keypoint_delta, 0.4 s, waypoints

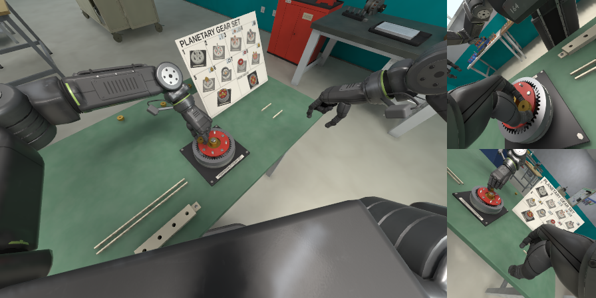R 267 304 295, 0 100 1, -74 -1 67, 25, tips 12 13 105, 12 66 106, 5 36 62, -9 33 55, -18 33 50. L -77 403 298, 0 100 0, -81 0 58, 11, tips 14 -23 104, 13 -55 105, 6 -37 53, -9 -35 47, -18 -35 43. Base. Head -13 57. Camera 485, 0 84 54, 100 0 0

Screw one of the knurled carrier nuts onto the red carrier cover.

R500500499503499498496499504t500500500i500500500m500501500r500500500l500500500 L502499500489501483509501518t500501500i500498500m500500500r500501501l500500500 B500500500 E501500
